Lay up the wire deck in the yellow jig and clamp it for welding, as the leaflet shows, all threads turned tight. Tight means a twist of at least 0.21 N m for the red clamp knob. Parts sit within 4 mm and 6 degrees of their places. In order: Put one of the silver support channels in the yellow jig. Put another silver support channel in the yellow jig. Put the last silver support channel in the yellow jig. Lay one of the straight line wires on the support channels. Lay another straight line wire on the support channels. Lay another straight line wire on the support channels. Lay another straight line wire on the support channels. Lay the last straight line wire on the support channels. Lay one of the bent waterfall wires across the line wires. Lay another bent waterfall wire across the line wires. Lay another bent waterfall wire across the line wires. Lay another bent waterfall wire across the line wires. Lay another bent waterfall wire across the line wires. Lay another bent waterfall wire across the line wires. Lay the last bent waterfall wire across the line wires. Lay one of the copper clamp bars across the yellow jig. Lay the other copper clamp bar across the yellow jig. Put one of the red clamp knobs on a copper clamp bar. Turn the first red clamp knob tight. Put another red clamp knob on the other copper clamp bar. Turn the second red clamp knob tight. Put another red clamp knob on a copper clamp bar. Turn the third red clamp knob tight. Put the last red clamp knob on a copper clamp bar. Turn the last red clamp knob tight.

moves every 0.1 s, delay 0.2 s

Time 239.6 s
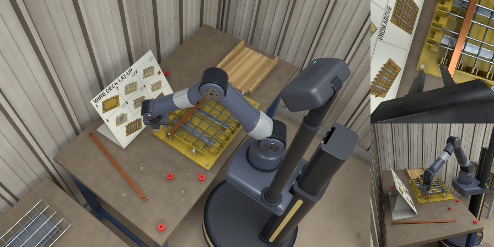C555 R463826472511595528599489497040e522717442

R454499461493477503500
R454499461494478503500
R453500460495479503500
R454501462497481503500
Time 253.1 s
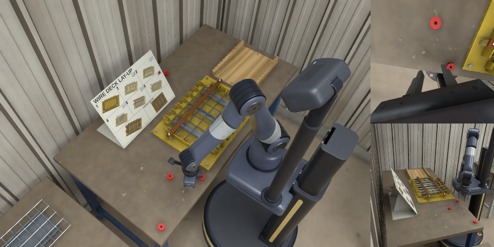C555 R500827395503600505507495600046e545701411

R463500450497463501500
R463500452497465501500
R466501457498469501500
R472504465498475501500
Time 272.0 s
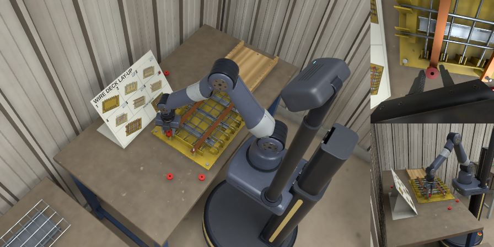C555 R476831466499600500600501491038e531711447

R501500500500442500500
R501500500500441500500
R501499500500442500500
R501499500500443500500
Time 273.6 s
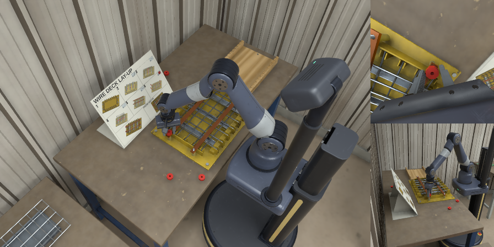C555 R476831466500600500404500471038e531711447

hold
hold
hold
hold
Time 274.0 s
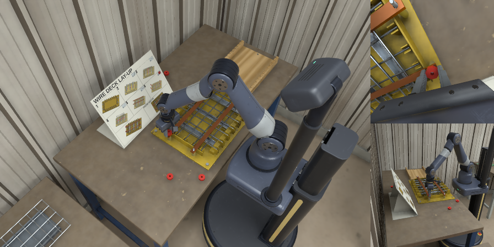C555 R476830466500600500426500433029e531711447

R501500500500519501500
R501500500500539501500
R501500500500549500500
R501500500500556500500
R501500500500557500500
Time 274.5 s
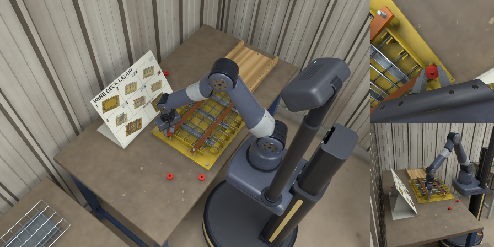C555 R476830466499600500410500457029e531711447

R501500500500558500500
R501500500500558500500
R501500500500558500500
R501500500500558500500
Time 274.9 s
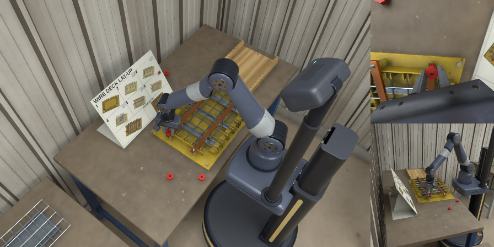C555 R476831466499600500408500540029e531711447

R501500500500558500500
R501500500500558500500
R501500500501557500500
R501500500500557500500
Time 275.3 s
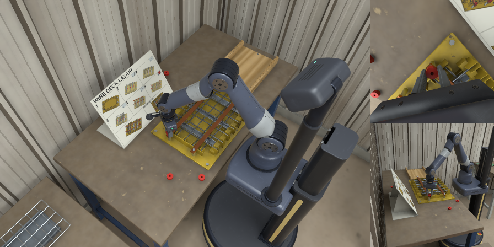C555 R476831466499600500473500596029e531711447

R501500500500559500500
R501500500500559499500
R501500500500557499500
R501500501500557499500
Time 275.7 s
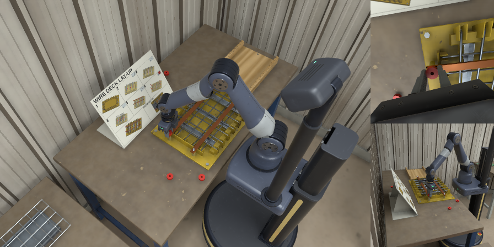C555 R476831466499600500557501582029e531711447

R501500501500558499500
R501500501500558499500
R501500500500559499500
R501500500500557499500
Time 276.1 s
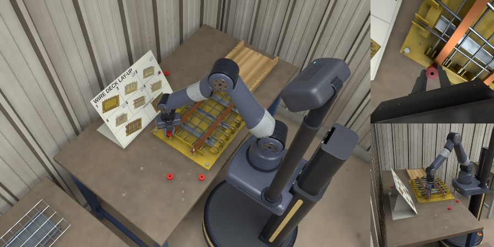C555 R476831466499600500599501510029e531711447

R501500500500558499500
R501500500500558500500
R501500500499557500500
R501500500499548500500
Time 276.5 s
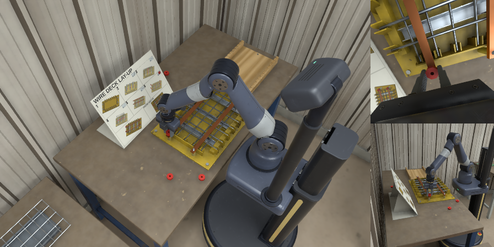C555 R476831466499600500571501430029e531711446

R501500500499539500500
R501500500500527500500
R501500500500515500510
R501500500499507500500
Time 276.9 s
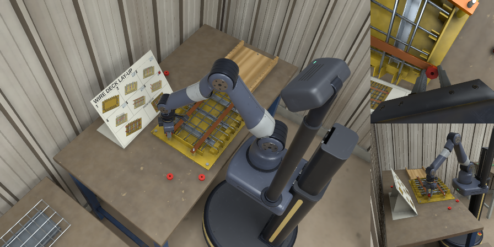C555 R476831466499600500505500400029e530711447

hold
R501499501500500500500
hold
hold
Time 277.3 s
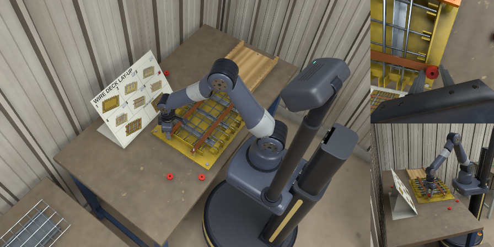C555 R476831466499600500491500400039e530711447

R501498500500476500500
R501498500500451500500
R501499500500442501500
R502499500500442501500
R502499500500443500500
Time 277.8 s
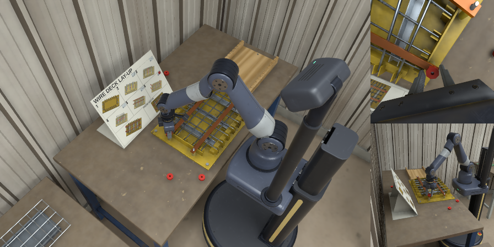C555 R476831466500600500526500404039e530711447

R501499500500442500500
R500500500500443500500
R501499500500443500500
R501499500500443500500
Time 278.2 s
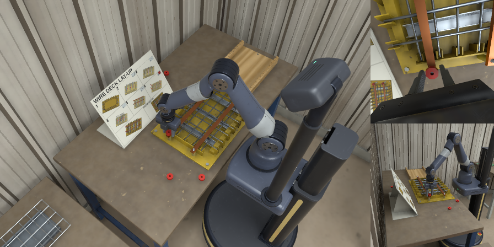C555 R476831466499600500591501459039e531711447

R501499501500443500500
R501500501500443500500
R501500500500442500500
R501499500500443500500
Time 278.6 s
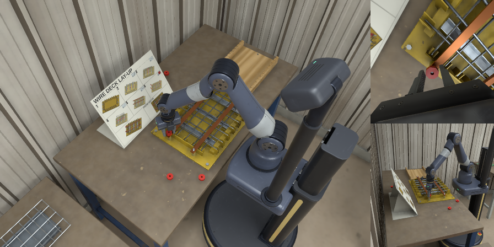C555 R476830466499600500590501544039e531711447

R501499500500442500500
R501499500500442500500
R501500500500442500500
R501499500500442500500
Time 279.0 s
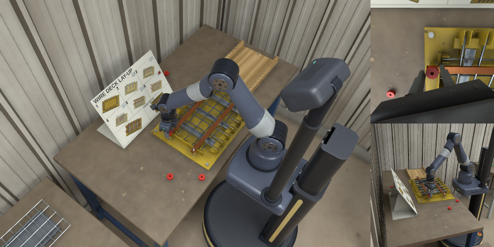C555 R476831466499600500524500597039e531711447

R501499500500441500500
R501499500500443500500
R501500500500444500500
R501500500500446500500
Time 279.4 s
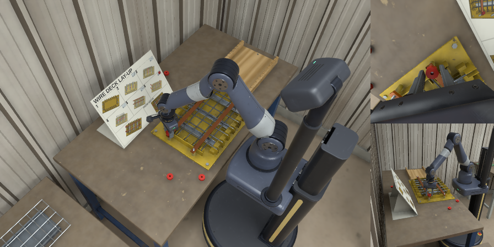C555 R476830466499600500439499579039e531711447

R501499500500454500461
R501499500500472500500
R501499501500491500500
hold
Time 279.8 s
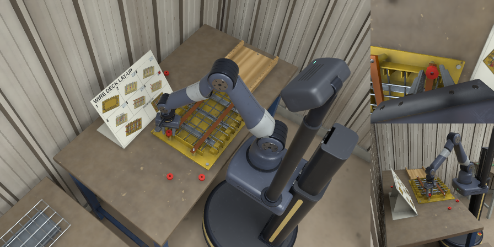C555 R476831466499600500401499512035e530711447

hold
hold
R501499501500525500500
R501499501500549500500
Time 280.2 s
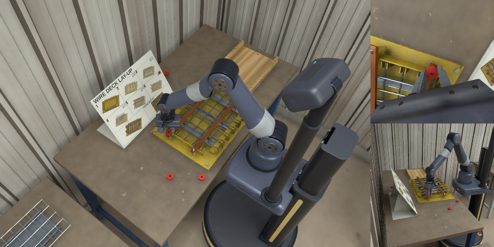C555 R476831466499600500400499504029e530711447

R501499501500558500500
R501499501500559500500
R501499501500558500500
R501499501500559500500
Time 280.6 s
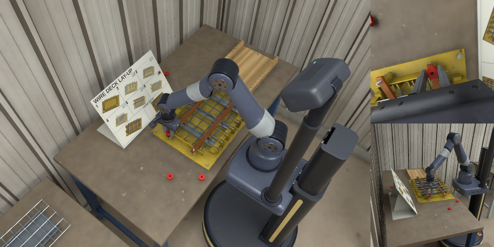C555 R476831466499600500425500566029e531711447

R501499501500558500500
R501499500500557500500
R501499500500558500500
R501499500500559500500
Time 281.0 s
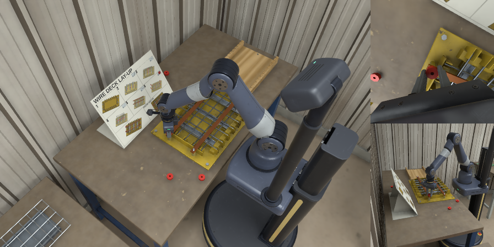C555 R476831466499600500504500600029e531711447

R501499500500558499500
R501499500500558499500
R501499500500557499500
R501499500500557499500
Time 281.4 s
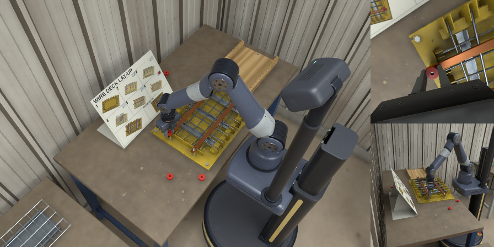C555 R476831466499600500580501560029e531711447

R501499500500558499500
R501499500500558499500
R501499500500559500500
R501499500500558500500
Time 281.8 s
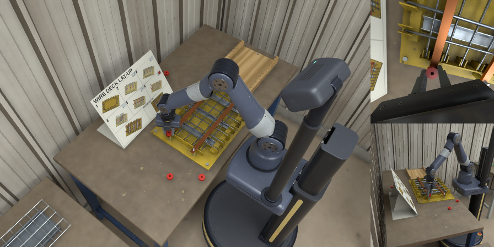C555 R476831466499600500597501477029e531711447

R501499500500557500500
R501499500499556500500
R501499500499549500500
R501499500500540500500
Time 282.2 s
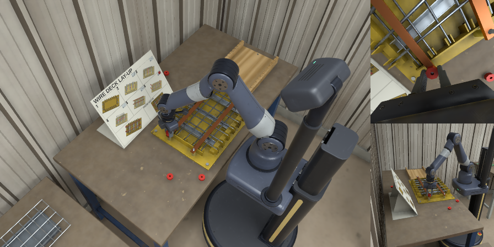C555 R476831466499600500545501411029e531711447

R501499500500527500500
R501499500499515500510
R501499500500507500500
hold
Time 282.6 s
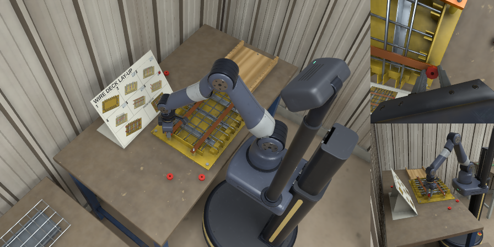C555 R476831466499600500494500400029e531711447

hold
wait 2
R501500500499476500500
R501500500499451500500
R501499500500443500500
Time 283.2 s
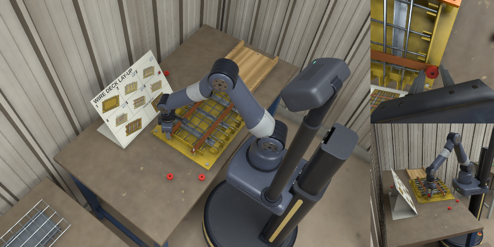C555 R476831466499600500491500400039e530711446

R501499499500442501500
R501499499500442500500
R501499501500443500500
R501499501500442500500
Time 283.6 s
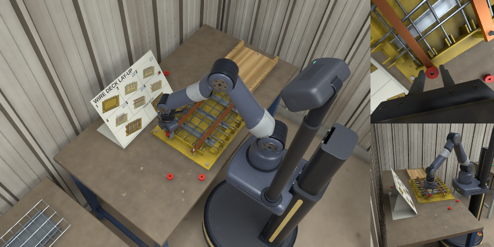C555 R476831466499600500565501424039e530711447

R502499500500442500500
R501499500500442500500
R501500500499443500500
R501500500499442500500
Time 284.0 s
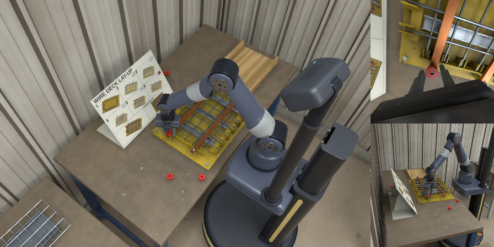C555 R476831466499600500600501502039e531711446

R501499500500443500500
R501499500500441500500
R501499500500443500500
R501499501500442500500
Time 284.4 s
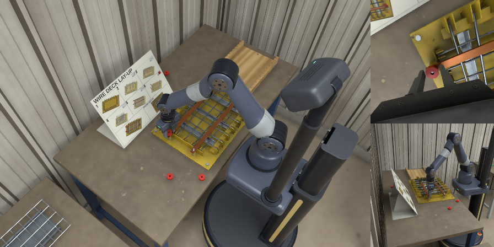C555 R476831466499600500562500578039e530711447

R501499500500443500500
R501500500500442500500
R501500500500442500500
R501499500499442500500
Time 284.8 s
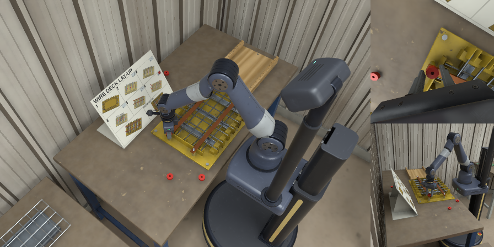C555 R476831466500600500480500598039e530711446

R501499500499444500500
R501499501500447501500
R501499500500453501461
R501499500500472500500
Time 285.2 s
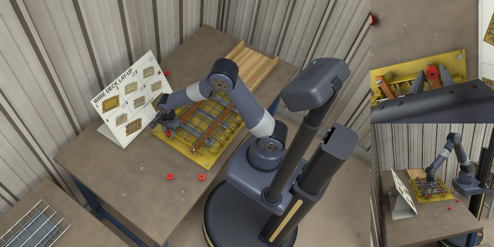C555 R476831466500600500412500548039e530711447

R501500500500491500500
hold
hold
hold
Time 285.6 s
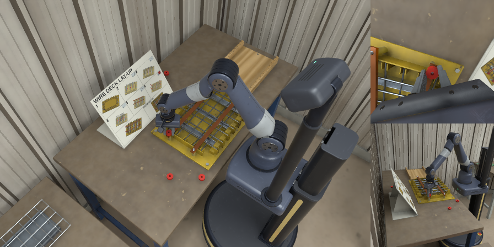C555 R476831466499600500400499505029e530711447

R501500500500518500500
R501500500500537500500
R501500500500548500500
R502500500500553500500
R502500500500555500500
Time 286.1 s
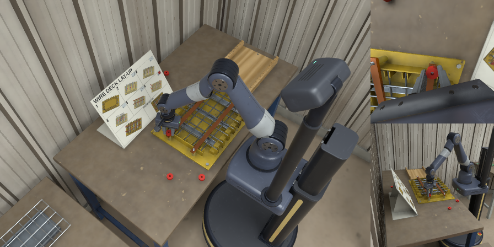C555 R476831466499600500405499532029e530711447

R502500500500555500500
R502500500500555500500
R502500500500555500500
R502500500500556499500
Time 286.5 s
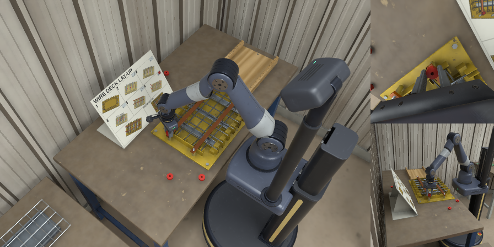C555 R476831466499600500458500591029e531711447

R502500499500555499500
R502500499500554499500
R502500499500556499500
R502500499500555499500
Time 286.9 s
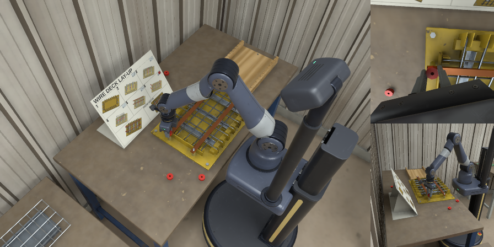C555 R476831466499600500539501592029e531711447

R502500499500554499500
R502500499500555499500
R502500499500556499500
R502500498499555500500
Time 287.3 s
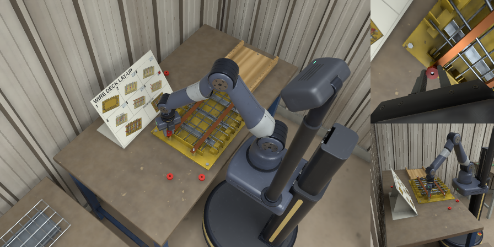C555 R476831466499600500595501532029e531711447

R501500498499553500500
R501500498499548500500
R501500498499542500500
R501500499499533500500
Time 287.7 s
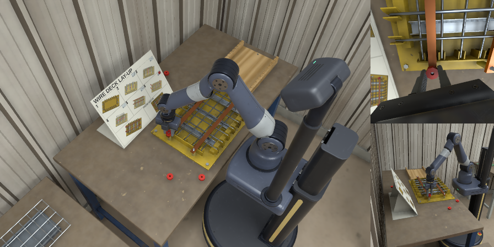C555 R476831466499600501588501452029e531711447

R501500499499526500500
R501500499499520500500
R500500499499514500500
R500500499499508500500
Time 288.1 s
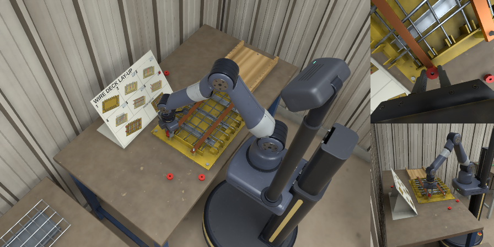C555 R476831466499600501552501415029e531711447

hold
hold
R500500499499501500510
hold
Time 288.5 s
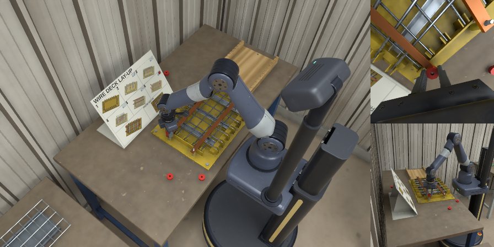C555 R476831466499600501542501409029e531711447

hold
R501499500
R501498500
R501493500
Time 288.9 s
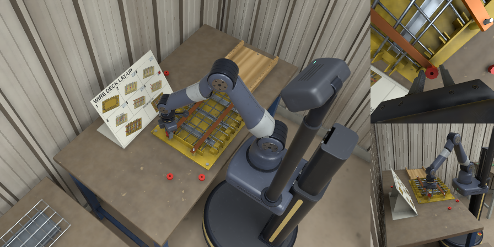C555 R476831466499600500541500409039e530711447

R501488500500500500507
R502483499500497500500
R501480497500492500500
R502478488500482500500
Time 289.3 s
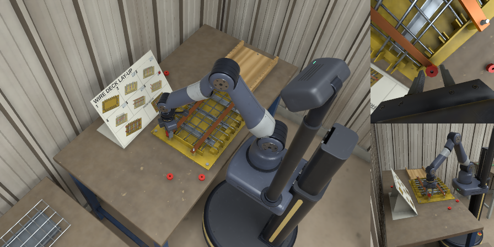C555 R476828466499600500541500409045e532710446

R502479478500472500500
R503483468500462500500
R503488462500453500500
R504493461500449500500
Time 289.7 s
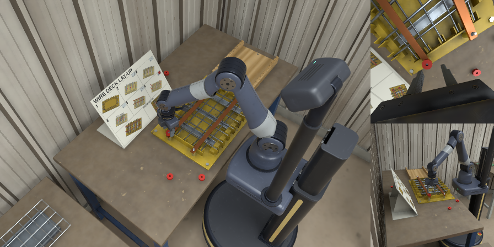C555 R476820460499600500563500422046e537705442

R504496462499449500500
R504498463499449500500
R503500464500447500500
R503503464500448500500
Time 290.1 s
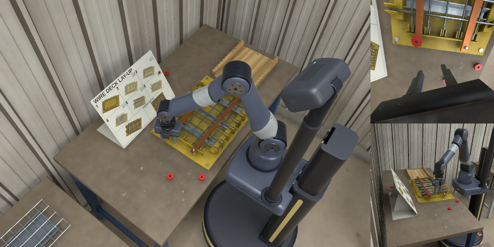C555 R477816443499600500599501486046e540702434

R503506463499448500500
R503512464499450500500
R503518465500452500500
R502523473500460500500
